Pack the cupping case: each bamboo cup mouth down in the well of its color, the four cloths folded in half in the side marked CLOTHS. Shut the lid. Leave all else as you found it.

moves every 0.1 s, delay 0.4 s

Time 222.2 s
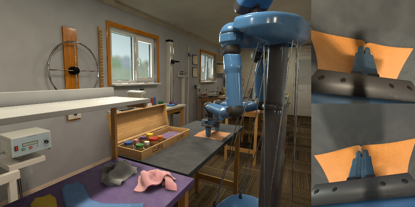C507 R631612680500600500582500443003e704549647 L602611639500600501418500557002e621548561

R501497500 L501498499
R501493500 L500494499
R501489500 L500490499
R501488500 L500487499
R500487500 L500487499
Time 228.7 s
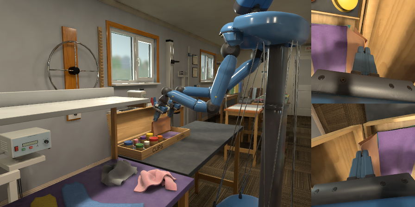C507 R529577666465591524575542449002e629520651 L501576624465591524425458551002e594546585

hold
hold
R500501500 L499501500
R499502501 L498503501
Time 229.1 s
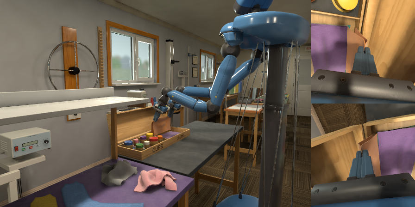C507 R529577666466591524575542449002e629520651 L501576624465591524425458551002e594546585

R498503501 L498504501
R498505501 L499505500
R501506500 L501506499
R503505498 L503506498
R505505497 L505505497
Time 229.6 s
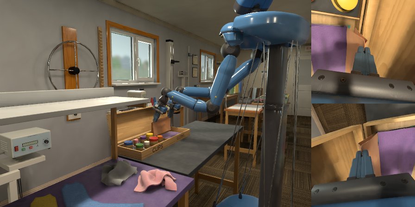C507 R529577666465591524575542449002e629520651 L500577625465591523425458551002e594546586

R506505496 L506505496
R508507495 L507506495
R509507495 L508507494
R509507494 L509507494
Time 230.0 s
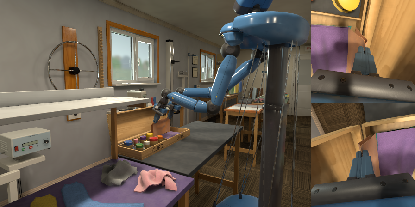C507 R529580666466591524575542449002e629520651 L501580624465591524425458551002e595546585

R509507494 L509507494
R509507494 L509507494
R510508494 L510508494
R510508494 L509508494
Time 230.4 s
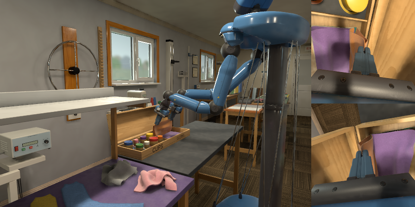C507 R533583664465591524575542449002e632523650 L504583622465591524425458551002e598547584

R510508494 L509508493
R509507494 L509507493
R509508495 L509508494
R509508495 L509508494500500499500
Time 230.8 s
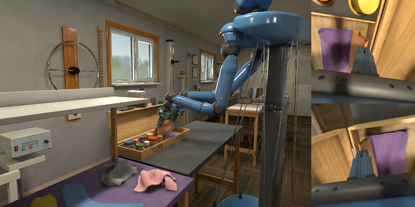C507 R537586661465591524575542449002e636527649 L508586619465591524425458551002e603548582

R509508494500500499500 L509508494
R509509494 L509508494
R509509494 L509508494499500500500
R509509495 L509509494
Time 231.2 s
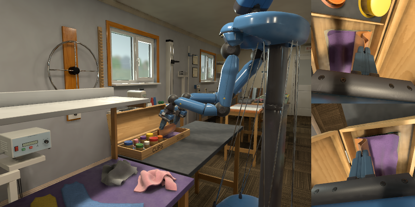C507 R541590658465591524575542449002e640530648 L512590617465591524425458551002e608549580

R509508495499500500500 L508509494
R508508495499500499500 L508509494
R508510495 L508509495499499499500
R508510495 L508510495
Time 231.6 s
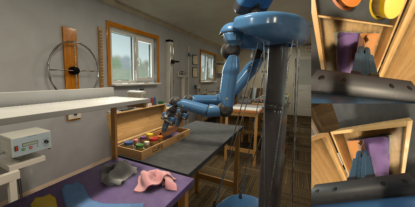C507 R544594656466591524575541449002e643532647 L516594614466591523425459551002e612549579

R508510495 L508510495
R508510495499500499500 L507510495500500499500
R508510495 L507509495
R506509496 L506509496499500499500
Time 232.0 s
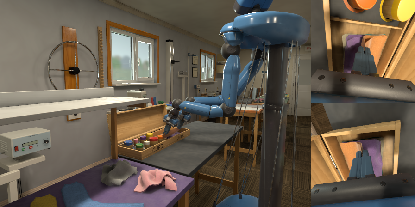C507 R548598653467592523576540448002e646534646 L520598612467592522424460551002e616549578

R505507497500500499500 L505507496
R503505498 L503505497
R502503499 L502503499
L501501500
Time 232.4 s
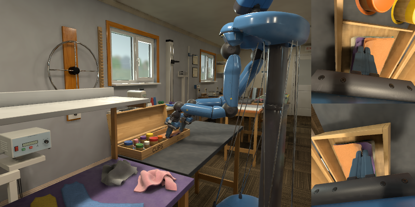C507 R551602651468592522576539448002e648536646 L523602610468592522423461551002e619549577

R501500500
hold
hold
R500500500500500500511 L500500499500500500511
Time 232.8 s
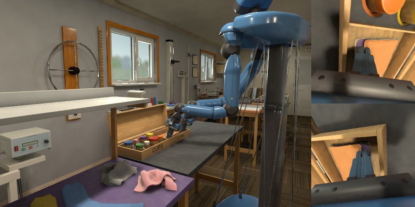C507 R552604650469592522577538448002e649536646 L524604609468593521423462551002e620549577

hold
L500500500
hold
hold
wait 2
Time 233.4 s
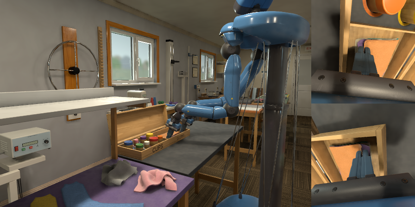C507 R552605650469592522577538448008e649536646 L524604609469593521423462552007e620549577

hold
R502498499 L501498499
R503497498 L503497498
R504496497 L504496498
R504495497 L504495497
R504494497 L504494497
R503493498 L504494497
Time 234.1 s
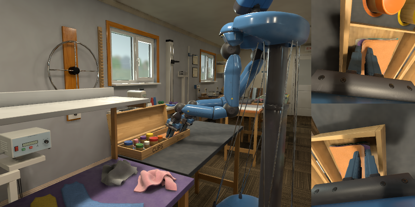C507 R553604650469592522577538448013e650536646 L524604608468593521423462552013e620549577

R503493498 L503493498
R504493498499500499500 L503492498
R503491498 L503491498
R503490498500500500500 L504490498
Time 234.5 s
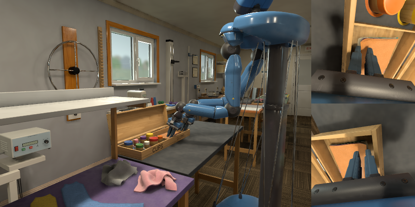C507 R555602649469592522577538448013e652537645 L526602607468592521423462551013e622549576

R504487497500500500500 L504487497499500499500
R505484496 L505485496
R505483496499500499500 L505482497499500499500
R506483497499500498500 L506482497499501498500
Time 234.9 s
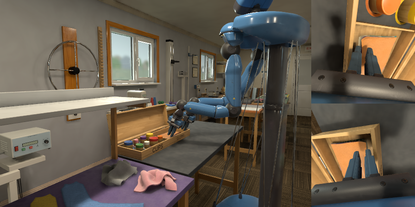C507 R556598648469593521577537448013e653538645 L528598606468593521423462551013e624549576

R505484497499500497500 L505484497499501498500
R503486497499500498500 L503487497499500498500
R502490498499500499500 L502490499499500498500
R501494499499500499500 L501493500
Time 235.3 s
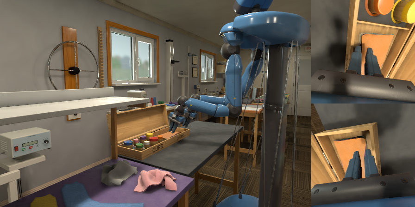C507 R558591647470593520577536448013e655539645 L530591605470593520423464552013e625549576

R501497500 L501497500499500499500
hold
L500500500
hold
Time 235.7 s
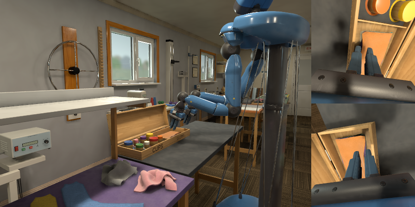C507 R560586645472594519578533447013e655539645 L531586604473594519422467553013e623549576

L500499500500500500540
R501499501 L499497501501500501540
R504498501 L498494503501500501540
R508497502500501499500 L497488506501500501540
R512495504 L495483510501500502537
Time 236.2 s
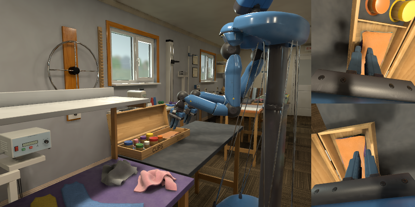C507 R560586646473594519578533447013e654539645 L531586604473595518422468553013e623549576

R515494506499502499500 L492478514501500502500
R519493507499502499500 L491474517501500502500
R522493509499502499500 L489472519502500502500
R523494510499502499500 L489473521502500502500
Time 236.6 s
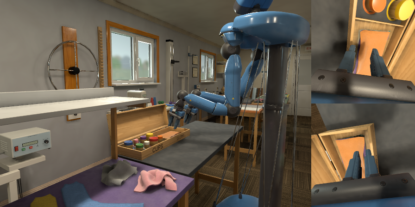C507 R561585646474595519578532447013e656540645 L530583605472594519422466553043e622549576

R524495511499503499500 L488474522
R525495512500503498500 L488474523
R526496513500503498500 L489475524
R525496514499503499500 L489476524
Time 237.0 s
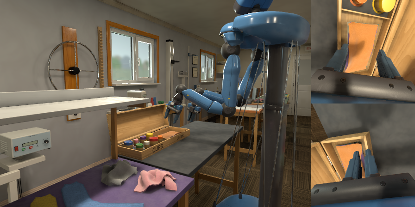C507 R569582649475595518577531444013e662543647 L526572612469593521423463552066e615549578

R525496515499503499500 L489477525
R526497516499503498500 L490478526499500499500
R528498517499503498500 L489479527
R529498517499503499500 L487481527499500498500
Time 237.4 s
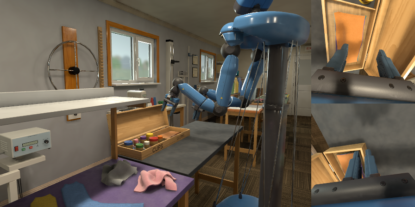C507 R580580654478596518575529441013e670546649 L521561623468592522424461552066e603548583

R529498518499504499500 L486485526499500498500
R530499520499504498500 L485489526499500498500
R530499520499504498500 L483494525498500497500
R530500519499504498500 L482499524498500496500
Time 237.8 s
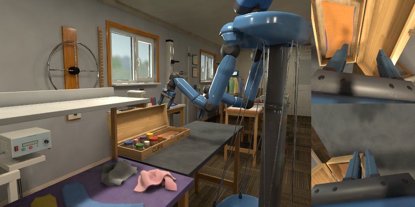C507 R593578662480597517573526436013e682548651 L516550635469593520423463552066e588543594

R530500519499504498500 L481501523497500495500
R530500520499504499500 L481502523496500494500
R528500519500504499500 L483502519496500494500
R524500516500504499500 L486502515496500495500
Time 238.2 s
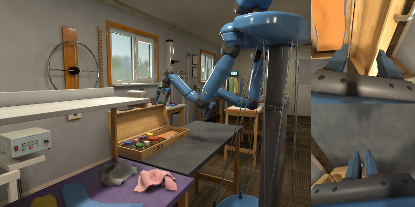C507 R607578671483597516569523432013e692549651 L508546647473595518421468553066e578537603

R519500513500503499500 L490502510497500496500
R514500510500503499500 L494503506499500497500
R510500508 L496506503499500498500
R507500506500502500500 L497509501
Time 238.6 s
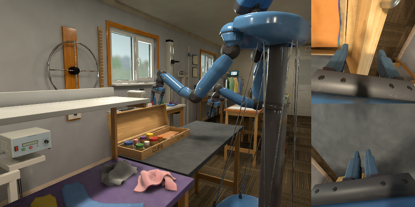C507 R618578678485598516566522428013e698549650 L501548655481597512419478554066e570530609

R505499505 L498510501
R504499504500501500500 L499511501500500499500
R504500503 L499511501499500499500
R503500503501501500500 L499511500
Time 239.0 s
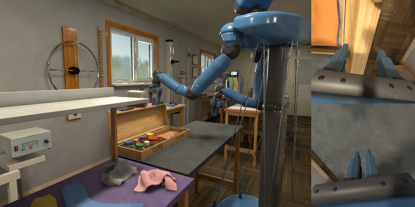C507 R625578684487598516563521425013e703549648 L498550658487599509418484555066e566525612

R503500502 L500509500500500500500
R502500501500501500500 L500507500
R501500501 L500504500
hold
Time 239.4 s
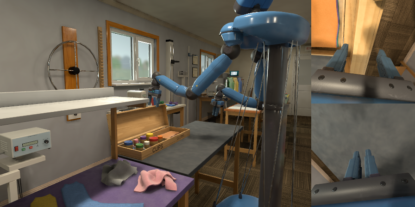C507 R626578685487598516562521424013e703549648 L497554659488599508418486555066e566525612

hold
hold
L500499500500500500497
hold
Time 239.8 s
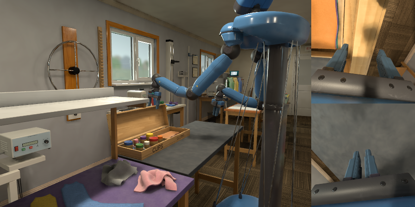C507 R627578686487598516560521423013e704549647 L497558659488599508418486555066e566526612

hold
L501500500500500500497
hold
L500500500500500500497
hold
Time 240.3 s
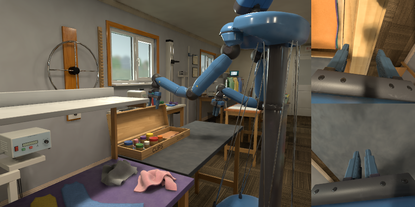C507 R627578686487598517561521423013e704549647 L497558659488599508418486555063e566526612

L500499499500500500497
hold
L500500500500500500497
hold
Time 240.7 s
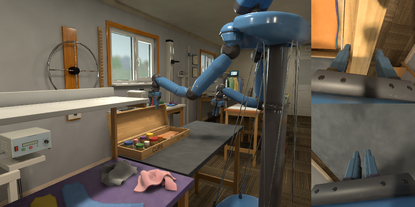C507 R627578686487598517561521423013e704549647 L497558659488599508418486555057e567526612

L500500500500500500497
hold
hold
hold
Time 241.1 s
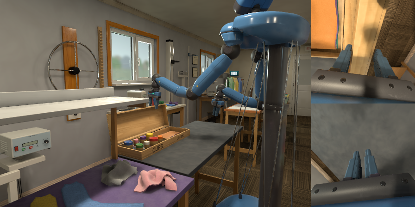C507 R627578686487598517561521423013e704549647 L497558659488599508418486555051e566526612

hold
L501499500
L502499499
L504499498501500501500
L506498496501500502500
L508497495501500502500
L511497493502500502497
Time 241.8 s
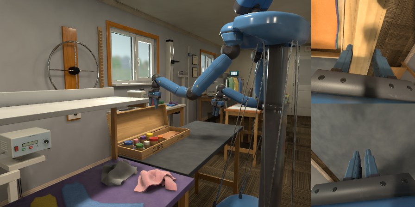C507 R627578686487598517561521423013e704549647 L497557659488599508418486555048e567526612

L514498491502500503500
L515498490502500503500
L516499489502500503500
L516500490502500503500
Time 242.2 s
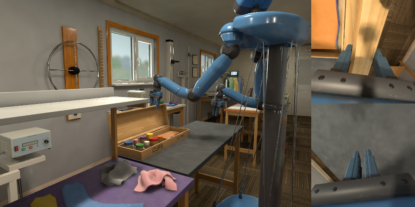C507 R627578686487598516561521423013e704549647 L499557658485598510418482555049e569529610

L515501490502500503500
L514502490502500503500
L514503490502500503500
L515503490502500503500
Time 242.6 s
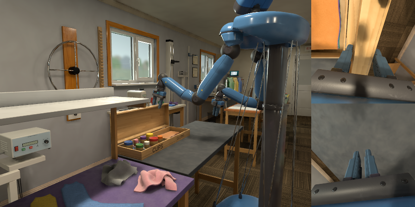C507 R627578686487598516561521423013e704549647 L505555654477596515420473554047e577535605

L515503490502500503500
L514504490502500503500
L514504491502500503500
L514505491503500504500
